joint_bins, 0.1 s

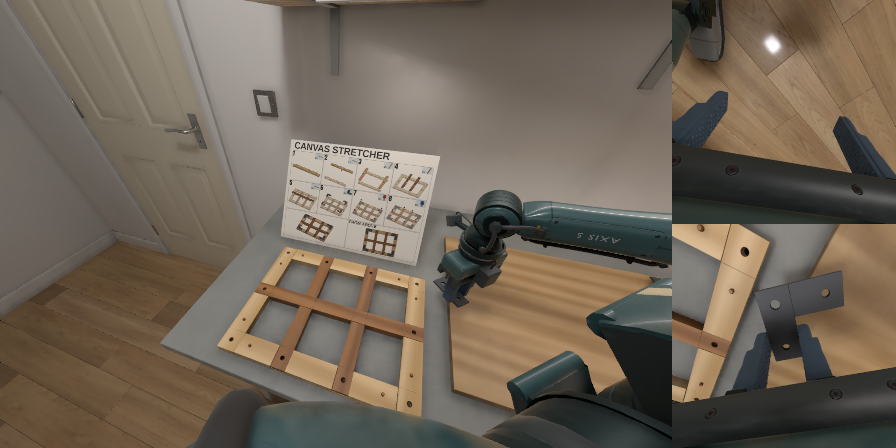R joints 89 92 -102 130 -98 81 37, 300 -372 910, -1 -1 -100, 3 -100 0, 29. L joints -15 31 -54 41 -146 8 -153, 21 369 402, 1 -1 -100, -1 100 -1, 110. Torso joints 402. Base. Head -20 39. Camera 110 -29 1341, 73 -27 -63, -34 -94 0

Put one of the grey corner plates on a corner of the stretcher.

127 110 130 122 130 129 149 0 128 128 128 128 128 128 128 255 128 128 128 128 128 128
